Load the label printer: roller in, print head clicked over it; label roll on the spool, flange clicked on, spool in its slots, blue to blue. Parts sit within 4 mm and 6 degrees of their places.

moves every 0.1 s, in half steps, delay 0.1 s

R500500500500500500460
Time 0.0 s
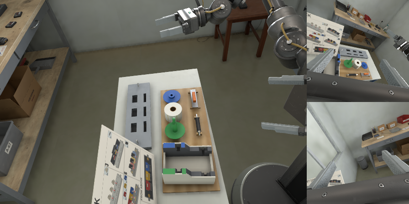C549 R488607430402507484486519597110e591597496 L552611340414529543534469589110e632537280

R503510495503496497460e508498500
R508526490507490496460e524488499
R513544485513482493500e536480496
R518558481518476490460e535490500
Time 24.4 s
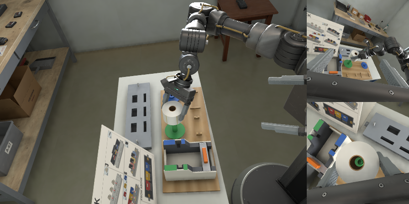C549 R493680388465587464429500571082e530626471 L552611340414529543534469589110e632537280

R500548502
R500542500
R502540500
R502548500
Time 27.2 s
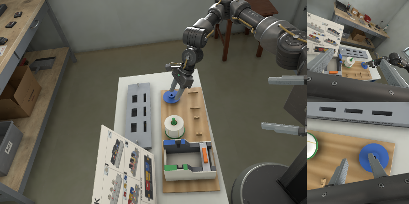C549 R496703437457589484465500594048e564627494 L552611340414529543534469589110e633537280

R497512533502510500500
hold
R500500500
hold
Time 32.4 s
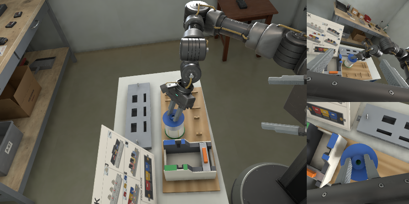C549 R493686389463589474443500582030e526622466 L552611340414529543534469589110e633536280

R500512500
R500508500
hold
hold
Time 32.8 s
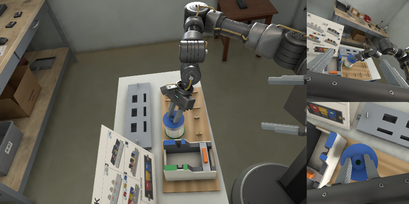C549 R493688389463589474443500582030e526623466 L552611340414529543534469589110e633536280

hold
R502514500
R500530500
R500534500
R498528500
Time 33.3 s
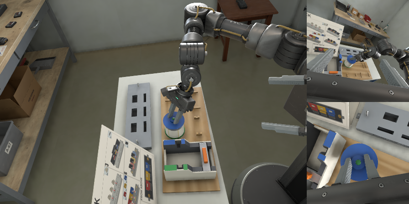C549 R493691389463589474443500582030e526624466 L552611340414529543534469589110e633536280

R500524498
R500526498
R498536498
R495542497
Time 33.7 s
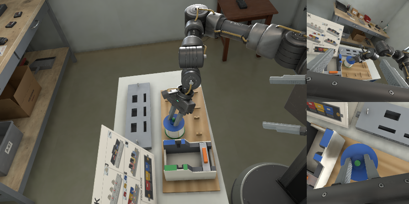C549 R493694389462588474443500582030e526626466 L553611340414529543534469589110e632536280

R496542499
R496540499
R498528500
R498512500
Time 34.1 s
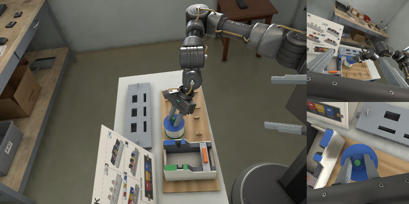C549 R493694389460588473443499582030e526627467 L554611340414529543534469589110e632536280

R500500502
R500490502
R502488502
hold
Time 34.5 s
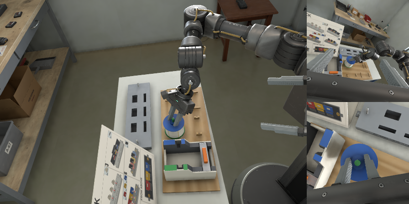C549 R492694389463589474443500582030e526626466 L552611340414529543534469589110e633537280

hold
hold
hold
R502502500
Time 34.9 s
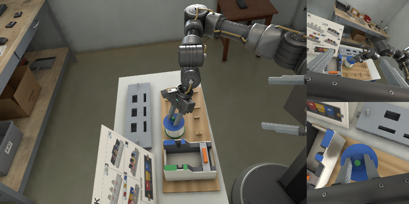C549 R492693389463589474443500582030e526626466 L552611340414529543534469589110e633536280

R502506500500500500512
R502506500
hold
hold
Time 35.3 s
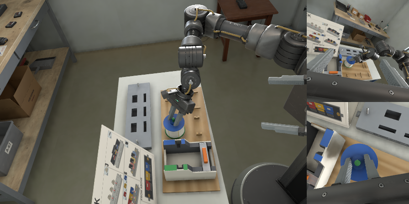C549 R493694389463589473443501582035e526626466 L552611340414529543534469589110e633536280

R502498502
R508482506
R515466511500500500540
R520462514498496502540
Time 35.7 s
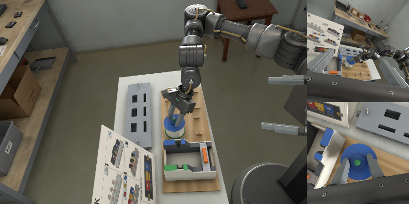C549 R493693389463589474443500582042e526626467 L552611340414529543534469589110e633536280

R518472514497492503540
R514490515492486508532
R512510516487480513500
R510524516483476516500
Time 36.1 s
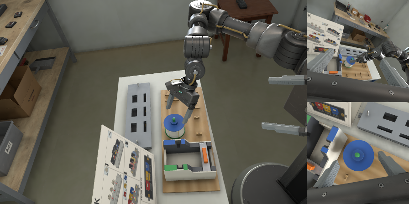C549 R497687392462587469438501579099e532625473 L552611340414529543534469589110e633536280

R508528517483474516500
R508528517483474516500
R507526515483476516500
R507522513485480514500
